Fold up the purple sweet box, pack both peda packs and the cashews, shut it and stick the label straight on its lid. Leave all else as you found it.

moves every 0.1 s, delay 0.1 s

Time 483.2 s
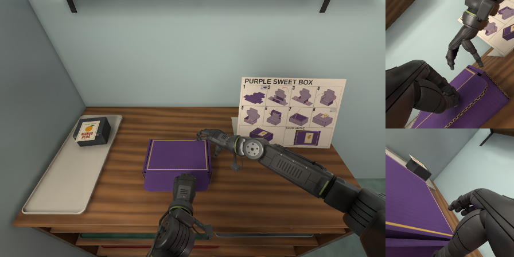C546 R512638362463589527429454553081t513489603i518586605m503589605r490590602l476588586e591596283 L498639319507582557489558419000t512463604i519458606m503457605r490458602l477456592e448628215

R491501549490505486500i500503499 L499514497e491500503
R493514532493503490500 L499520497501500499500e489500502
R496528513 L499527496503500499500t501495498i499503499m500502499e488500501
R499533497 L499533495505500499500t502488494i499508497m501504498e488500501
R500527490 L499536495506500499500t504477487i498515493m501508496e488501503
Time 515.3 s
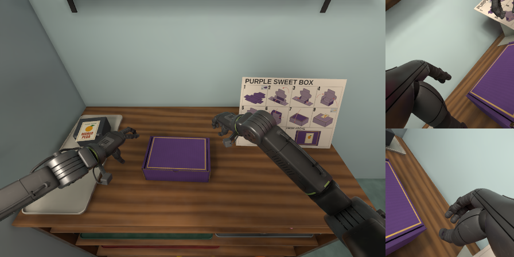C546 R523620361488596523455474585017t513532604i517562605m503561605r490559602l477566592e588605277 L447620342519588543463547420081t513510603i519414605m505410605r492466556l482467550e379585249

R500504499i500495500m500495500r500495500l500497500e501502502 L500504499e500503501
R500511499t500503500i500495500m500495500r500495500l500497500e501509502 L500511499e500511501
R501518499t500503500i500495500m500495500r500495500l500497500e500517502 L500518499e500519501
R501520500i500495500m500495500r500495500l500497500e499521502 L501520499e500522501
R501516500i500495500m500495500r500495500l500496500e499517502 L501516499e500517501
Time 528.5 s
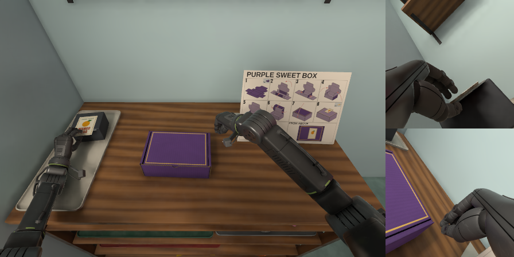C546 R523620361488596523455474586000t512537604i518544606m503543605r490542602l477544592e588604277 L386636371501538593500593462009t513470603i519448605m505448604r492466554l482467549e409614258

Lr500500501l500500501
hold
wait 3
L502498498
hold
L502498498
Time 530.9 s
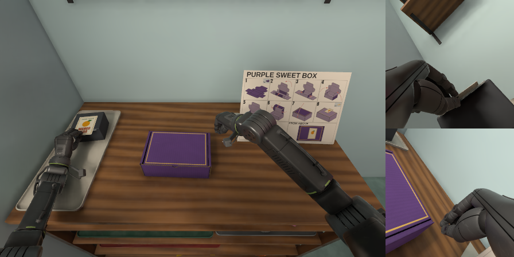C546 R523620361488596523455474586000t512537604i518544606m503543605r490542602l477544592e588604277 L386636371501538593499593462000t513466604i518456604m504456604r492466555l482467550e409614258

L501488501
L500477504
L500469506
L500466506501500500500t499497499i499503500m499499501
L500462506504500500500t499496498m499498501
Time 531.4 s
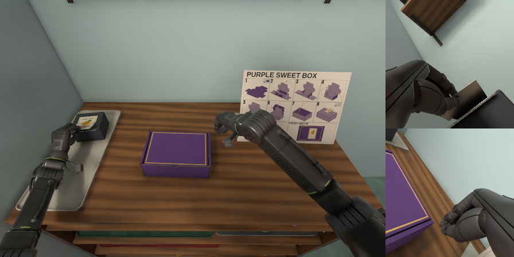C546 R523620361488596523455474585000t512537604i518544606m503543605r490542602l477544592e588604277 L386627373501538593499593462000t513465604i518456604m504457603r492466555l482467550e406613256

L500458505507500500500m499497502
L505457504508501500500t499495497i499506498m499498501
L513461501508501500500t500493497i500504498
L531474495506502500500t501492497i500503499m500502499
L548487488504502500500
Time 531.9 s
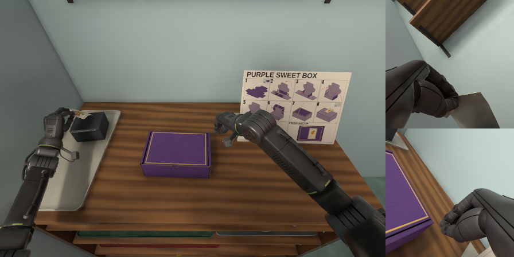C546 R523620361488596523455474586000t512537604i518544606m503543605r490542602l477544592e588604277 L390611374502529596499596471000t512465603i517457604m502454605r492466555l482467550e406613255

L560496483502503500500
L564498481502503500500
L566499482502504500500
L566500482501504500500
L565500482501504500500
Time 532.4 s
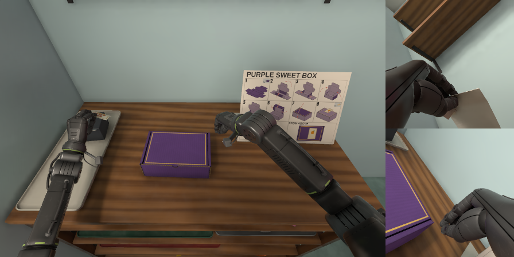C546 R523620361488596523455474586000t512537604i518544606m503543605r490542602l477544592e588604278 L417610367506527596498596473000t512464603i517456605m503454605r492466555l482467550e418623246

L565500482501504500500
L565499482
L565499482501504500500
L565500482501504500500
L565500482501504500500
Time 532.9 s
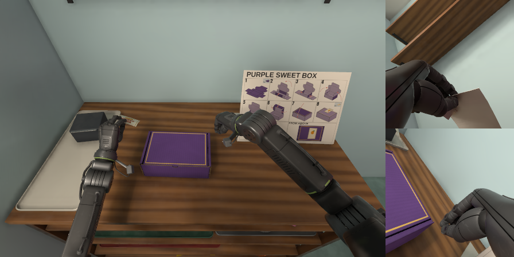C546 R523620361488596523455474586000t512537604i518544606m503543605r490542602l477544592e588604278 L448610359511526596497597474000t512464603i517456605m503454605r492466555l482467550e434628238

L564500482501504499500
L564500482501504499500
L564499482501504500500
L564499482501504500500e536498489
L563500483e531497490
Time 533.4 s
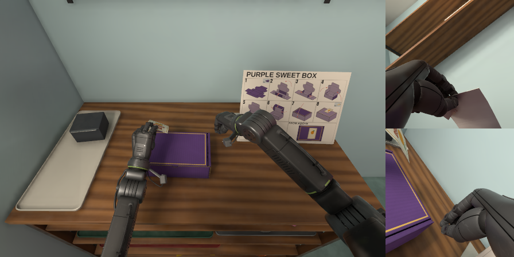C546 R523620361488596523455474586000t512537604i518544606m503543605r490542602l477544592e588604278 L473610352516525596496597476000t512464603i517456605m503454605r492466555l482467550e452630232

L558503484499503500500e526496491
L540511488492503501500e517497492
L519518493487502503500e509499492
L504521493487501503500e500500492
L498520491
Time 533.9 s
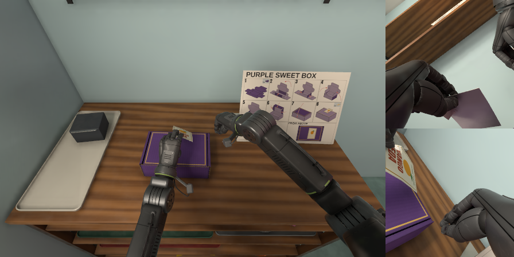C546 R523621361488596523455474586000t512537604i518544606m503543605r490542602l477544592e587605278 L489617348518537591493593464000t512464603i517456605m503454605r492466555l482467550e460629228

L497519488496501500500
L497519488497500500500
L497519489497500500500
L497519490497500501500e492500492
L497519491497500501500e490501494
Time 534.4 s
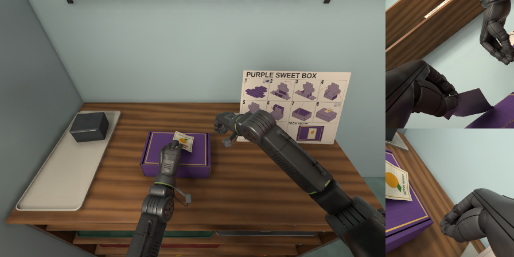C546 R523621361488596523455474585000t512537604i518544606m503543605r490542602l477544592e588605278 L488625343518541589492591460000t512464603i517456605m503454605r492466555l482467550e457629224

L498519492497500501500e491501496
L498513494
L499507497
L499502498499500500500
L500500499
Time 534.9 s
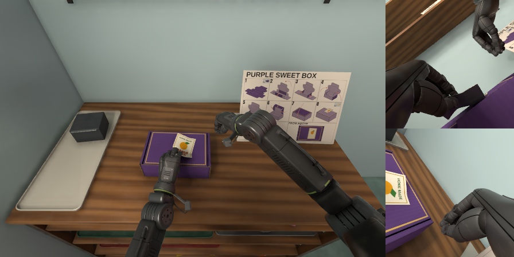C546 R523620361488596523455474585000t512537604i518544606m503543605r490542602l477544592e588604278 L488630341517544588492590457000t512464603i517456605m503454605r492466555l482467550e455629222

hold
hold
hold
hold
L498499499
hold
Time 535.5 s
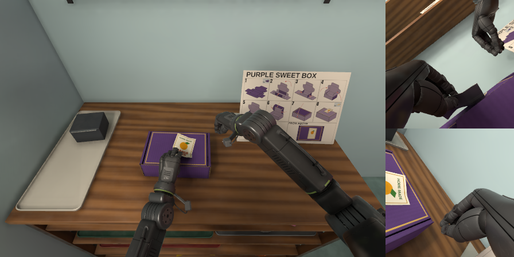C546 R523620361488596523455474585000t512537604i518544606m503543605r490542602l477544592e588604278 L488630341517544588492590457000t512464603i517456605m503454605r492466555l482467550e455629222

L498500499
hold
hold
hold
hold
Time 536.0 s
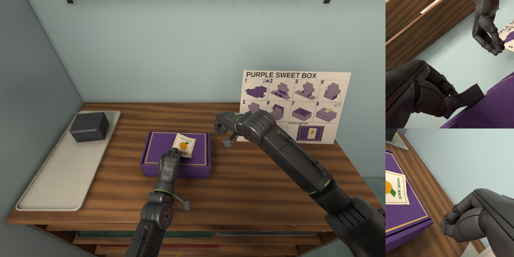C546 R523620361488596523455474585000t512537604i518544606m503543605r490542602l477544592e588604278 L488630341517544588492590457000t512464603i517456605m503454605r492466555l482467550e455629222

Le494501503
Le488501505
Le484502507
Le481502508
Le477502510
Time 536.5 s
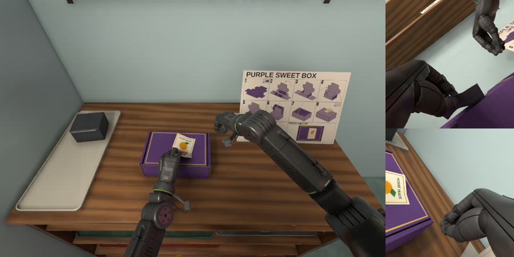C546 R523621361488596523455474585000t512537604i518544606m503543605r490542602l477544592e588605278 L488630341517544588492590457000t512464603i517456605m503454605r492466555l482467550e450629224

L499499500e472501513
Le465499518
L500499499e458497524
Le452494531
Le451490537
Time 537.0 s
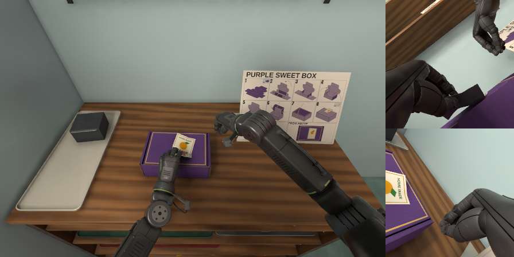C546 R523621361488596523455474585000t512537604i518544606m503543605r490542602l477544592e588605278 L488630342517544588492590457000t512464603i517456605m503454605r492466555l482467550e434629232

L498498499500499498500e465491529
L498495500499497496500e486495515
L499493500499496493500
L500493499499495492500
L499495499499494492500
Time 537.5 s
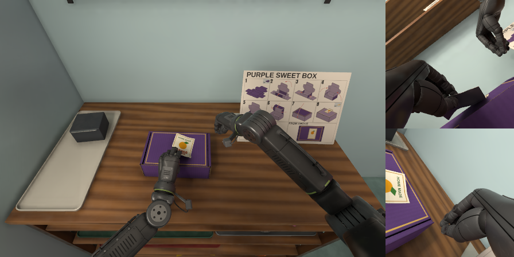C546 R523621361488596523455474586000t512537604i518544606m503543605r490542602l477544592e588605277 L487628342516544588498590456000t512464603i517456605m503454605r492466555l482467550e428627238

L499496499499494492500
L499498500500494492500
L499500500500494491500
L499502500500495492500
L500505499500496494500
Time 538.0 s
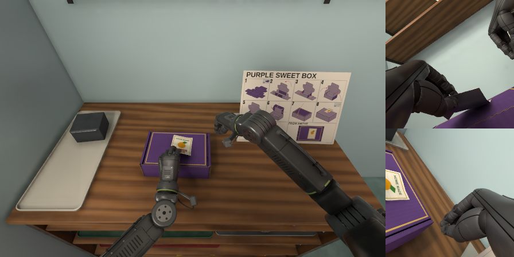C546 R523621361488596523455474586000t512537604i518544606m503543605r490542602l477544592e588605278 L487628342514543589513589456000t512464603i517456605m503454605r492466555l482467550e433628237

L500506499500497497500
L500507499
L499505499
Lt500499501i501500500m501504498
L499501499t501499501i501499500m501506497
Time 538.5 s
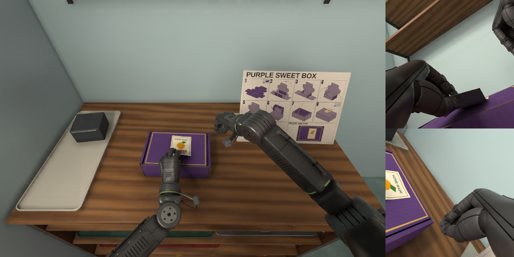C546 R523621361488596523455474585000t512537604i518544606m503543605r490542602l477544592e588605278 L487630342513542590518588456000t512464603i517456605m503454605r492466555l482467550e434629237

Lt501498500i501498500
Lt501496499i501498500m501506497
Lt501495498i500501499
L500498499500502501500t501494497i499505498m501503498
L499496499500505502500
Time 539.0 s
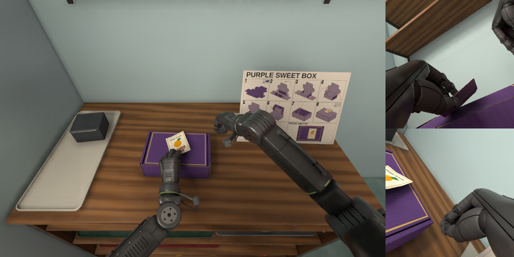C546 R523621361488596523455474585000t512537604i518544606m503543605r490542602l477544592e588605278 L487630342513542590518588456000t513465604i519453605m504457603r492466555l482467550e434628237

L499495498499507503500
L498495498499508504500
L499497498499508504500t499498500i499505498m499498501
L499498498500507504500t499497499i499506497m499497502
L499499498500507504500t499495499m499496502
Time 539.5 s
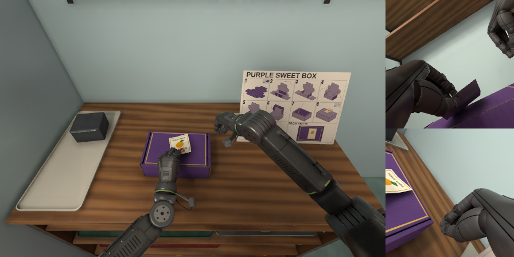C546 R523621361488596523455474585000t512537604i518544606m503543605r490542602l477544592e588605278 L487629342520544587508588453000t513466604i517456604m504456604r492466555l482467550e428627237

L499500498500508504500t500493498i500506497
L499500499500508504500t501492497i500505498m499500500
L499501499500508504500t501491497i500504499m499503499
L499502498500507504500
L498503498500507504500
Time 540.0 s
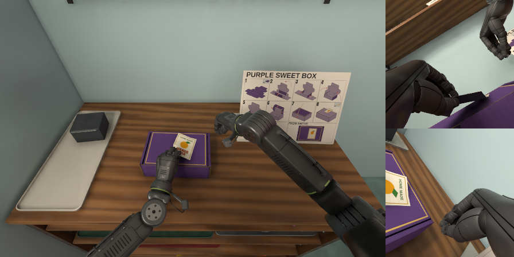C546 R523621361488596523455474585000t512537604i518544606m503543605r490542602l477544592e588605277 L487630341527546584497588453000t513464604i517456604m502454605r492466555l482467550e422625239

L498502498500506503500
L499501499
L500500499500501501500t500500499i500503498m501502498
Li500505498m501504498
Li500506497m501505497
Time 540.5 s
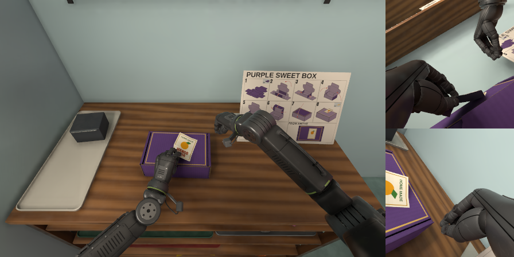C546 R523621361488596523455474585000t512537604i518544606m503543605r490542602l477544592e588605277 L487630341530547583492588453000t513465604i518457604m502455604r492466555l482467550e420624239

L499499499t500497498m501505497
L499492500502500499500t501493498i499505498m501505498
L500483501505500498500t501490497i499504499
L500475501508499497500
L501473501510498497500
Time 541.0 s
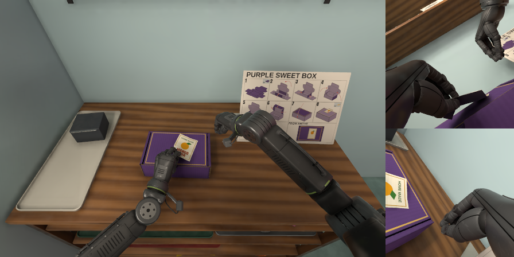C546 R523621361488596523455474585000t512537604i518544606m503543605r490542602l477544592e588605277 L487627341530544585493590456000t513466604i517458603m503458603r492466555l482467550e420624240

L502474501510496497500
L503476500509493498500
L504483500507490498500t500496499i500500499m500497501
L505490499504486499500t501494499i500499500m500496501e526509498
L506497499501484500500t501492498
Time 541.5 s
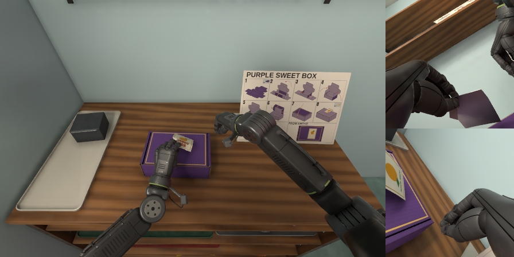C546 R523621361488596523455474586000t512537604i518544606m503543605r490542602l477544592e588605278 L488617342521531593501595468000t513465604i517457604m503456604r492466555l482467550e425626240

L506501499500484500500t501491497i500502499m501497500
L505507499497489500500i500505498m501499500
L503513498495494500500t501493497i500506497m500502499
L500518498493498501500
L499519497492499501500
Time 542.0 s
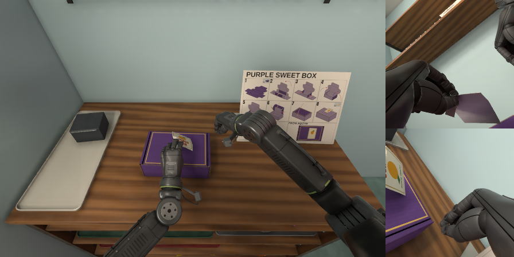C546 R523620361488596523455474585000t512537604i518544606m503543605r490542602l477544592e588604278 L489620342507536593505593464000t513463604i518456604m504454604r492466555l482467550e435629238

L499518497492500500500
L500517497493500500500
L500516498494500500500
L500516498495500500500
L499511498496500500500
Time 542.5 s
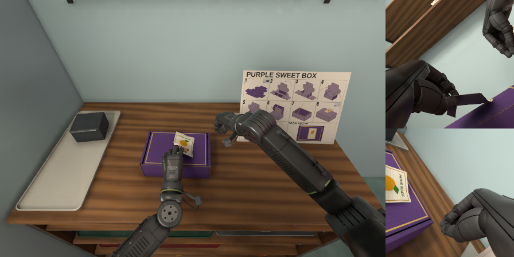C546 R523620361488596523455474585000t512537604i518544606m503543605r490542602l477544592e588604278 L489628341507545589505589455000t513463603i518456604m504454604r492466555l482467550e436629235

L499506498
hold
hold
hold
Lt501498499i500498501m500504500
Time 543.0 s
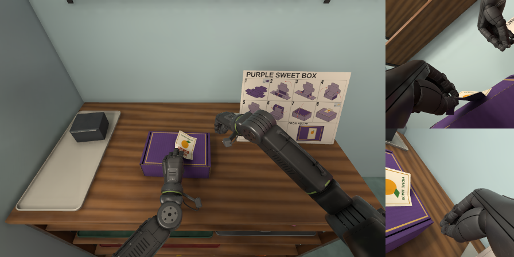C546 R523620361488596523455474585000t512537604i518544606m503543605r490542602l477544592e588604278 L489630341507547588505588453000t513463603i518456604m503454604r492466555l482467550e436629235

Lt501497498m500503500
hold
Lt501496498i500499501m500505499
Lt500495498m501505498
Lt500494498i500501500m501505497
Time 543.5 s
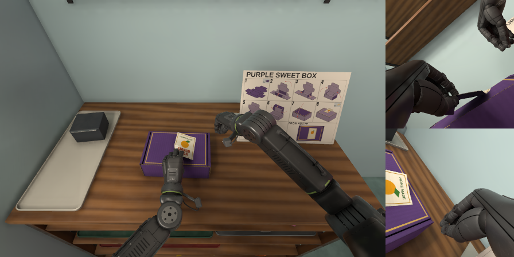C546 R523620361488596523455474585000t512537604i518544606m503543605r490542602l477544592e588604278 L489630341507547588505588453000t514463603i519452606m503456605r492466555l482467550e436629235

hold
hold
hold
L498499499
L497499500
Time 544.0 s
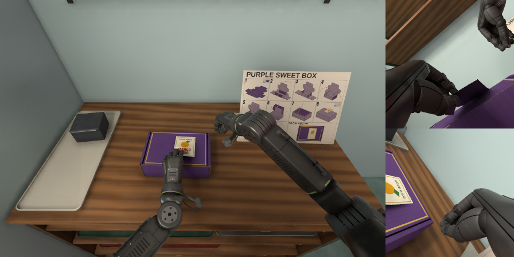C546 R523620361488596523455474585000t512537604i518544606m503543605r490542602l477544592e588604278 L489630341507547588505588453000t515462603i519452606m504456604r492466555l482467550e436629235

L496500500500499500500
L495500500
L495500500500498500500
L495500500
hold
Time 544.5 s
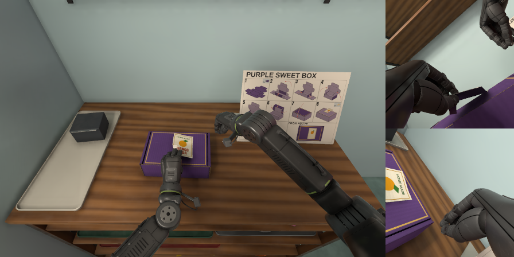C546 R523620361488596523455474585000t512537604i518544606m503543605r490542602l477544592e588604278 L487630341505547588506588453000t515461602i519451606m504457604r492466555l482467550e436629235

Lt498502501i500504499m499498501
Lt497503501i499505498m499496501
Lt497504502i499506498m499495502
Lm499496501
Lt499500500i500497500m500499500
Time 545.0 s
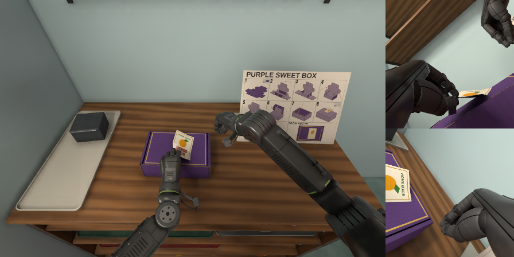C546 R523620361488596523455474585000t512537604i518544606m503543605r490542602l477544592e588604278 L487630341505547588506588453000t512465604i518456604m503453605r492466555l482467550e436629235

Lt500497499i500497500m500502499
Lt501495498
Lt502494497i500496500m501503499
Lt502493496m501503499
Lt502493496i501496500m501504499
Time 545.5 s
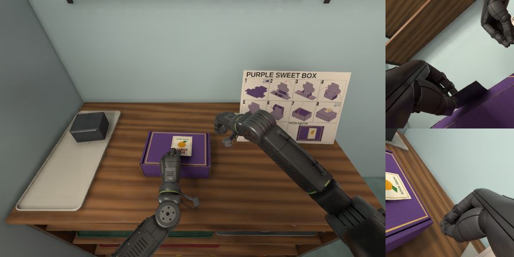C546 R523620361488596523455474585000t512537604i518544606m503543605r490542602l477544592e588604278 L487630341505547588506588453000t513462603i518451604m503454604r492466555l482467550e436629235

Li501498501
Lt501496499i501501501
Lt500498500i501503500m500504499
Lt500498501
hold
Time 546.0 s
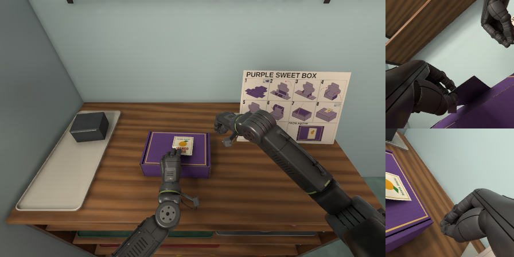C546 R523620361488596523455474585000t512537604i518544606m503543605r490542602l477544592e588604278 L487630341505547588506588453000t515459601i520448606m504456604r492466555l482467550e436629235

hold
hold
hold
R479503500
R459507501
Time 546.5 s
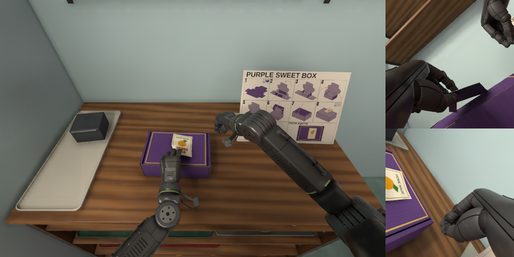C546 R523621361488596523455474586000t512537604i518544606m503543605r490542602l477544592e587605278 L487630341505547588506588453000t515459602i520449605m504457604r492466555l482467550e436629235

R443510502
R439511503499500499500
R441514502
R447517501
R464518500
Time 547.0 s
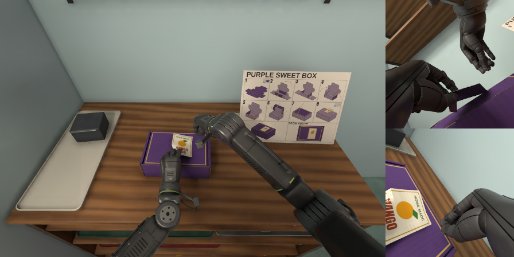C546 R499626362488597522455475586000t512537604i518544606m503543605r490542602l477544592e567609284 L487630341505547588506588453000t515458602i520449605m504458604r492466555l482467550e436629235

R481517499
R494516499
R499514499
hold
hold
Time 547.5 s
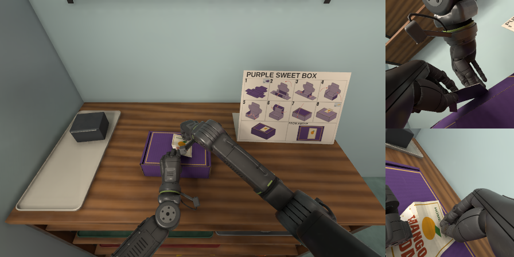C546 R492633363488597522455475586000t512538604i518544606m503543605r490542602l477544592e563610283 L487630342505547588506588453000t515459603i521448605m504458604r492466555l482467550e436629235

R500503499t502514494i499491496m501497498
Rt504525487i498485493m501493496
Rt505529484i498482491m501492496
Lt498504500i498504499m500498500
Li498506498m499497500
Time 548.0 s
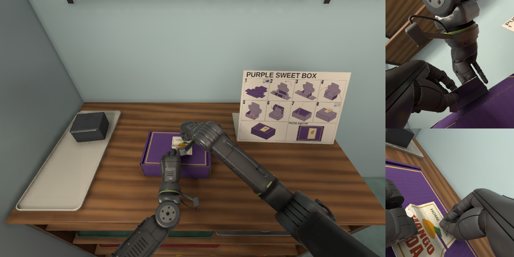C546 R492633363488597523455475586000t512543602i518543605m504543605r490542602l477544592e563611283 L487630342505547588506588453000t515459603i521448606m504458604r492466555l482467550e436629235

Lt497503499i498506498
Lt497505500i498506498m499497500
Lt496505501i498506498m500500499
Lm501501500
hold
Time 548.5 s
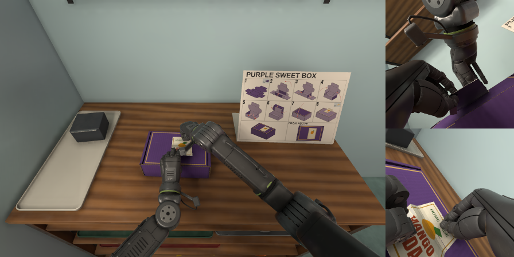C546 R492633363488597523455475586000t511543602i518542605m504543605r490542602l477544592e563611283 L487630342505547588506588453000t512465603i518453604m503455604r492466555l482467550e436629235

Rt504517490i500488495m500495498 Lt501496500i502495501
Rt502508495i500493498m499497499 Lt501497501i502494502
Rt500499499i499499500m499500500 Li502494502
Rt498490503i498505502m500501501 Li500499500m499501499
Rt499493502 Li500501500m499502499
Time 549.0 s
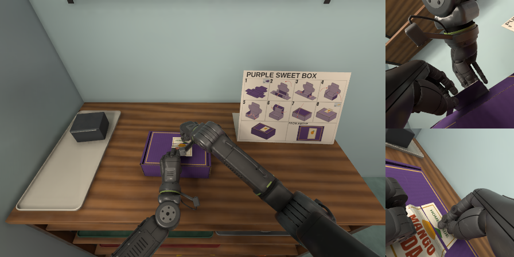C546 R492633363488597523455475586000t512546600i520541605m503542604r490542602l477544592e563611283 L487630342505547588506588453000t513464604i519449605m504455604r492466555l482467550e436629235

Ri500502500 Lm500502499
Ri500501500 Li500500501m501500500
Rt499494502 Lt500501500i500498500m500498501
R501502500t498494502i501502501 Lt500502500i500497500m500497501
Lt500503500i500497500m500497501
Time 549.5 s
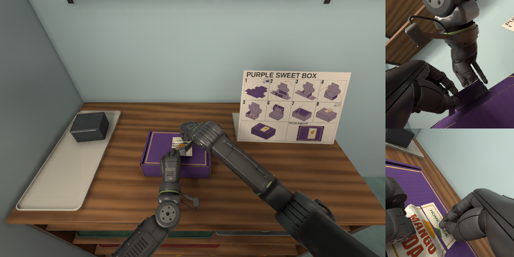C546 R492633363488597523455475586000t512545600i519541605m503542604r490542602l477544592e563611283 L487630342505547588506588453000t513464604i519449605m503455604r492466555l482467550e436629235

Rt498494501 Lt500504500i500496500m500497500
Ri501503500 Lt500509500i500494500m500494500
Rt497494501 Lt500514500i500493500m501491500
Ri502503500 Lt500515500i501496500
Ri502503501 L500499499t500512500i501500500
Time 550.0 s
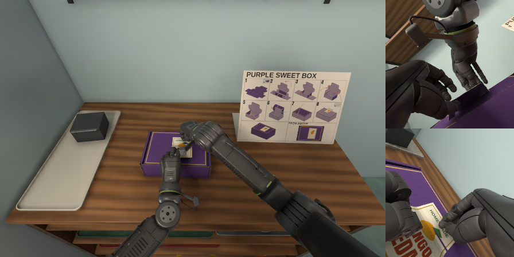C546 R492633363488597523455475586000t512544599i520541604m503542604r490542602l477544592e563610283 L487630342505547588506588453018t512474604i519441605m504447605r492466555l482467550e436629235

Ri502504502 Lt501508499i501503500
Li500503500m501499501
Rt496494501 Lt501505500
L500500497t500504501
L500500495
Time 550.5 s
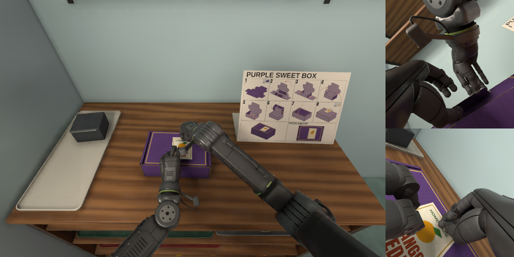C546 R492633363488597523455474586000t512544598i521541605m503542604r490542602l477544592e563611283 L487630342505547588506588453024t513480603i520443605m505443606r492466555l482467550e436629235

L500500487
R501502499500500500500 L499499480t500503501
Rm500502501 L499499475e491498483
L499497473t501501501e490497482
Rm500502501 L498493467t501500501
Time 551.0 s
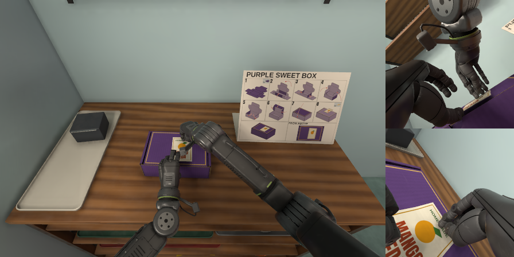C546 R492633363488597523455474585000t512543598i521541605m503541604r490542602l477544592e563611283 L486629335505547588506588453025t512481604i520444605m505443606r492466555l482467550e433628229

L498487459t500499501
Rm500502501 L497482452t500497500
L497478448t500497499
L497476445
Ri502503501 L497476447
